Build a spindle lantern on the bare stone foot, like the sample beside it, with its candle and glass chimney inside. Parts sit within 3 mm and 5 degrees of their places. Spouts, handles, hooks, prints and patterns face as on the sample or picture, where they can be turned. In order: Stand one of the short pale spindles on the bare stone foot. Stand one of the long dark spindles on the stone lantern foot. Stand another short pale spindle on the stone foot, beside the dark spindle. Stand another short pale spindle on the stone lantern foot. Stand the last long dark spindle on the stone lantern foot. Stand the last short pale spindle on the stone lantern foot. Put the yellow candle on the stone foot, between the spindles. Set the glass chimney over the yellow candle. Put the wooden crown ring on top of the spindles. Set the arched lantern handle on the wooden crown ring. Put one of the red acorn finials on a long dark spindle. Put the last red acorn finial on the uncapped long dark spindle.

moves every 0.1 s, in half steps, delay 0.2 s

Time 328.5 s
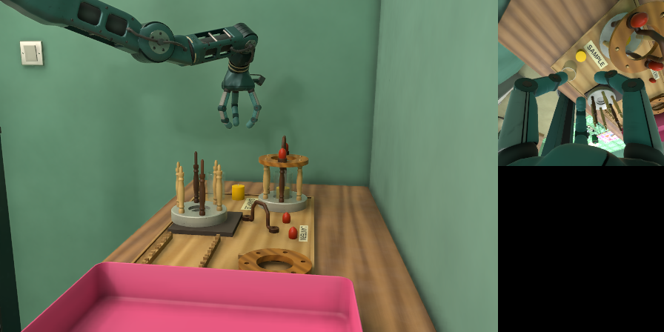C512 R490541576501600499521499402049t500467652i529516653m472516652e440488520

R500544500e501546498
R500542500e501546498
R500544500e501546498
R500544500e501546498
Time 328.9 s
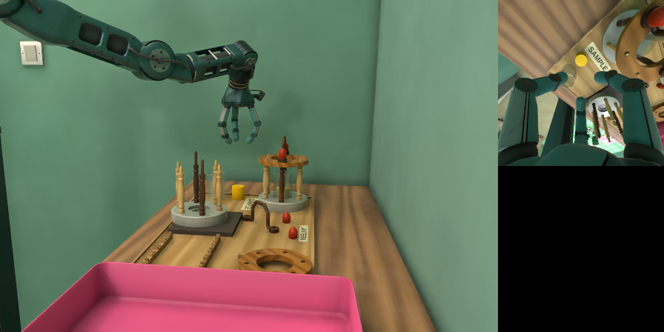C512 R490552576501600499521499402049t500467652i529516653m472516652e440498520

R500542500e501544498
R500544500e501544498
R500546500e501546498
R500544500e501546498
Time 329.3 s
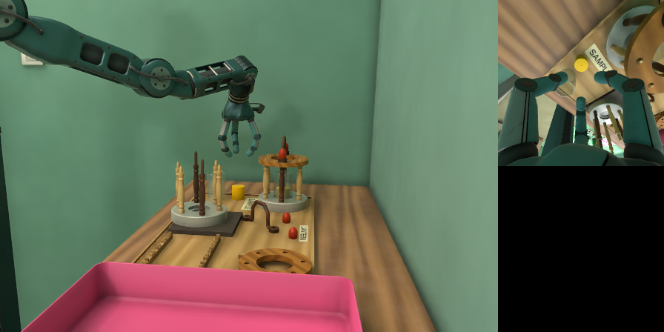C512 R490562576501600499521499402049t500467652i529516653m472516652e440508520

R500544500e501546498
R501542498e501546498
R501542498e501544498
R500538500e500542500
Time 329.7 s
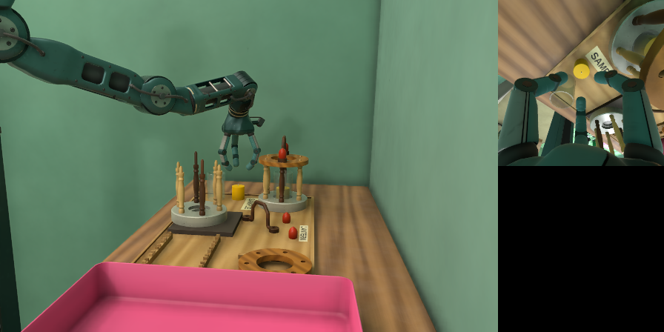C512 R490572576501600499521499402049t500467652i529516653m472516652e440518520

R500528500e500540500
R500516500
R500506500
R500502500
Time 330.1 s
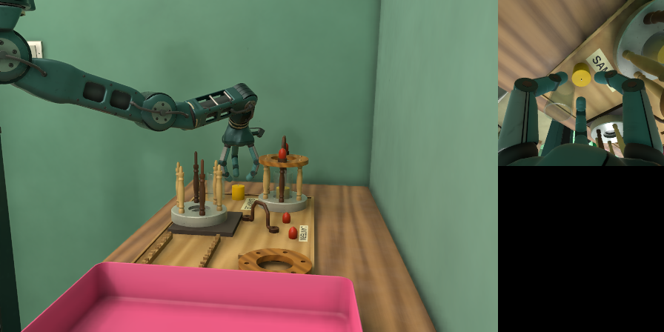C512 R490578576501600499521499402049t500467652i529516653m472516652e440526520

hold
hold
hold
R499510498502500501500
R497520497
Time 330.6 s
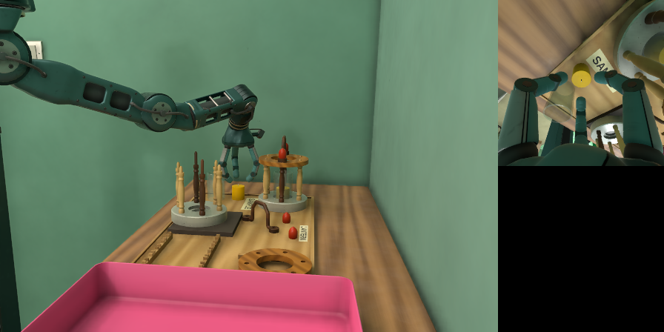C512 R490578576501600499521499402049t500467652i529516653m472516652e440526520

R499528498501500502500
R500528500
R500524500
R501522498
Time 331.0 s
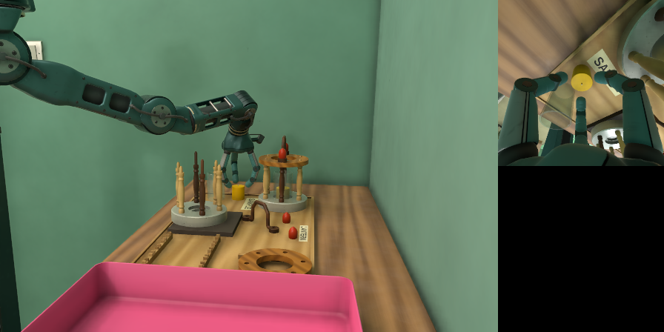C512 R490583576499600500521501402049t500467652i529516653m472516652e440527519

R501514498
hold
hold
Rt500504500i496497500m504498500
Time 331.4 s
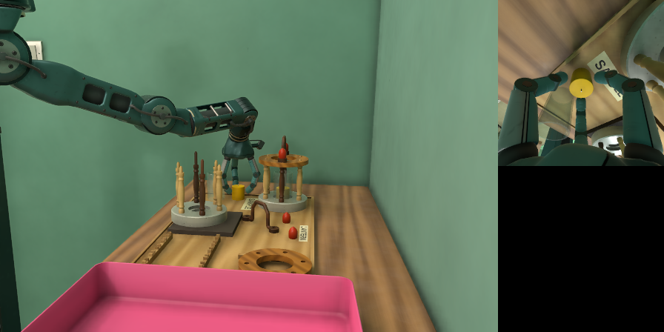C512 R490586576500600501521501402049t500467652i529516653m472516652e440527519

hold
Rt500504500i496497500
Rt500504500i495497500m504498500
Rt500504500m504498500
Rt500504500i495497500m504498500
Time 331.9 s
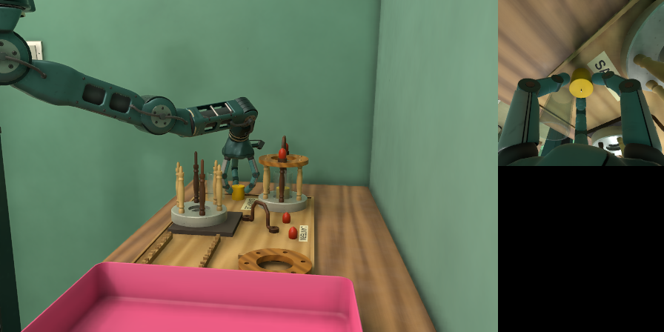C512 R490586576500600500521501402039t500472652i524514653m475514652e440527519

Rt500499500i499500500m504498500
Rt500501500i498499499m501499500
Rt500506498i492495496m507496497
Rt500512496i486492493m512493494
Rt500510496i487493494m511494495
Ri488493495
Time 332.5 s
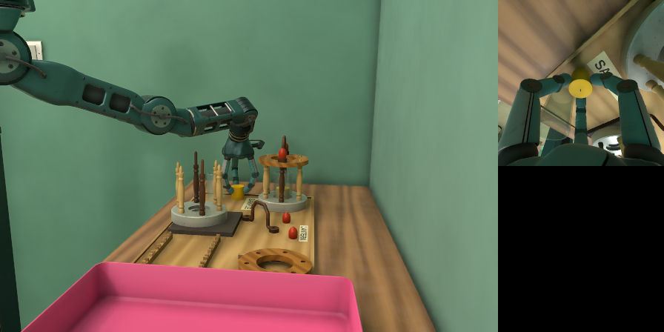C512 R490586576500600500521501402034t500474652i522512652m479512652e440527519

hold
hold
R500496500
R500488500e498494499
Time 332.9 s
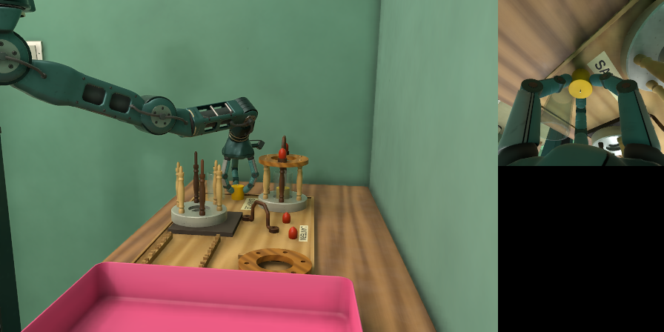C512 R490586576500600500521501402033t500475652i521512652m479512652e440527519

R500478500e498482499
R498466499e498470499
R498456499e498462499
R500450500e500460500
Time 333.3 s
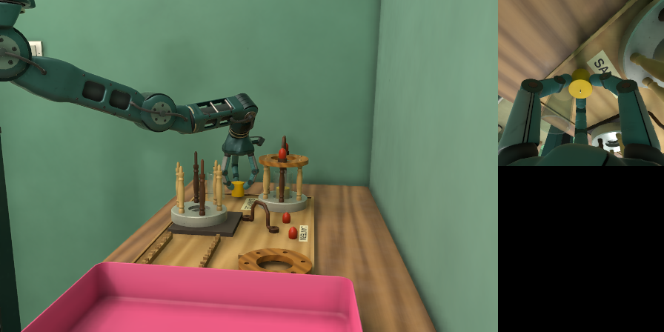C512 R490582576500600501521501402033t500475652i521512652m479512652e440524519

R500456500e500464500
R500464500e500466500
R500466500e498466499
R500464500e500466500
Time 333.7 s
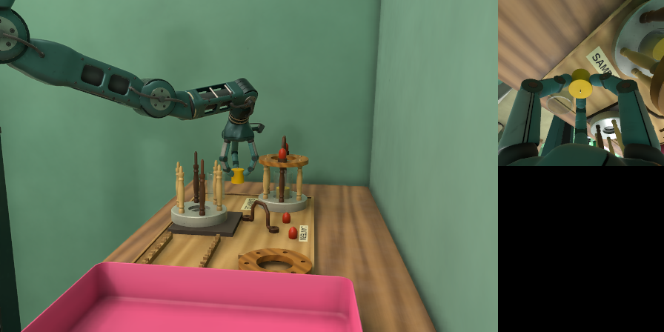C512 R490572576500600500521501402033t500475652i521512652m479512652e440515519

R500468500e500466500
R500468500e498466499
R500466500e498466499
R501466498e498466499
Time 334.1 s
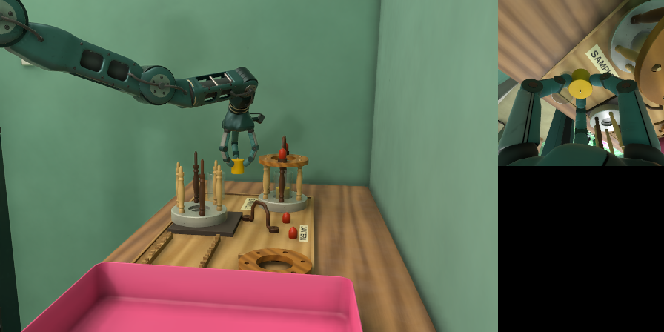C512 R490565576500600501521501402033t500475652i521512652m479512652e440508519

R501464498e498466499
R500466500i489493496e498466499
R500468500e498466499
R498468499e498466499
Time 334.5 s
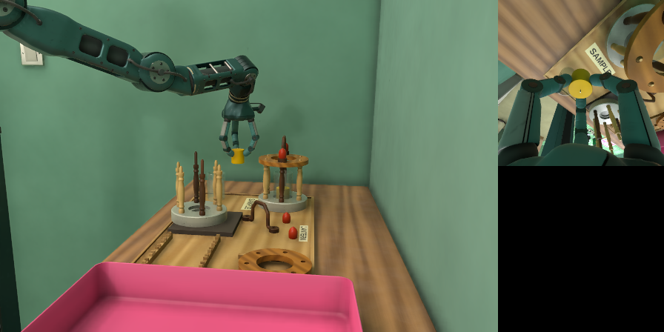C512 R490557576500600501521501402033t500475652i521512652m479512652e440500519

R500462500i489492495e498462499
R500460500e500462500
R500462500i489492495e500464500
R500466500i489492495e498466499
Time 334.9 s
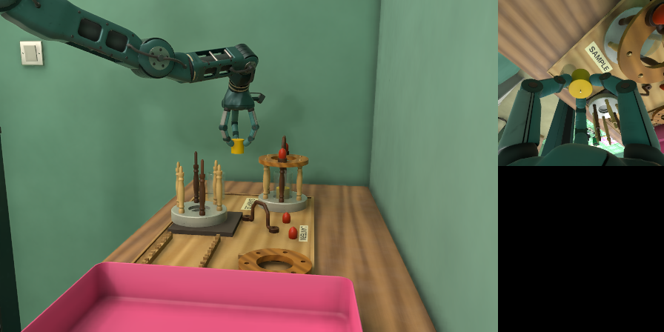C512 R490549576500600501521501402033t500475652i521512653m479512652e440492519

R500466500i489492495e498466499
R500466500i489492495m510493496e498466499
R500470500i489492495m510493496e498466499
R500482500i489492495m510493496e498468499
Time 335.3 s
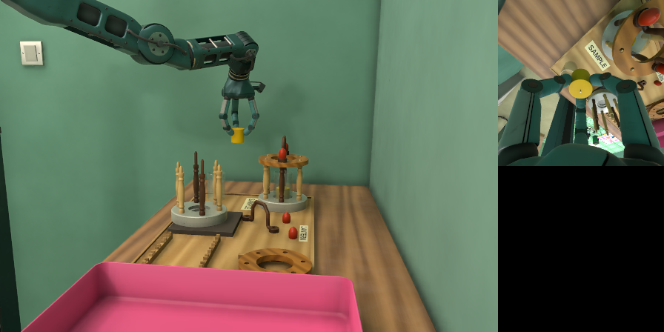C512 R490541576500600501521501402033t500475652i521512653m479512652e440485519

Ri489492495e498480499
Ri489492495m510493495
Ri489492495m510493495
R501498498i489492495m510493495
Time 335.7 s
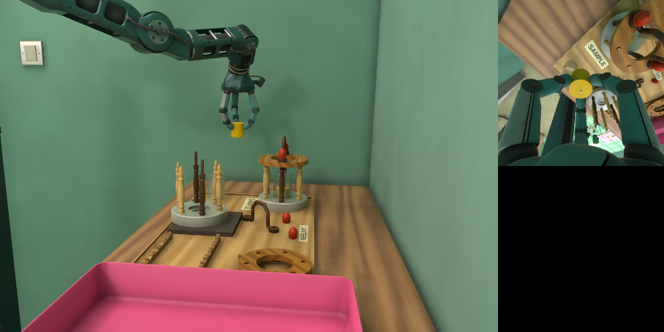C512 R490539576500600501521501402033t500475652i521512653m479512652e440480519

Ri489492495
R499496498500502500500i489492495m510493496
R497488487500506500500i489492495m510493496
R493484471500510500500i490492495m510493496
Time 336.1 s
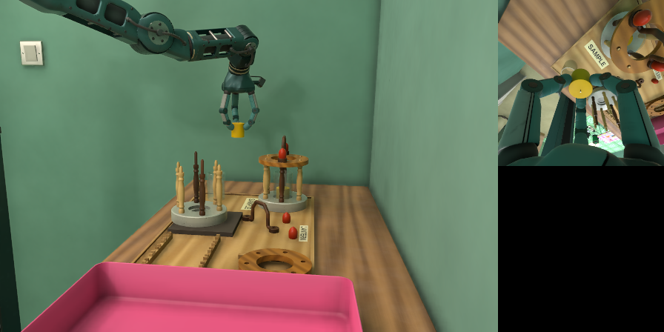C512 R490539576500600501520501402033t500475652i521512653m479512652e440481519

R484486450500512500500i490492495m510493495
R475490431500514500500t500510496i488491494m511492494
R468496417498516499500t500512495i486490493m513491493
R466502408498516499500t500513495i485489492m514490493
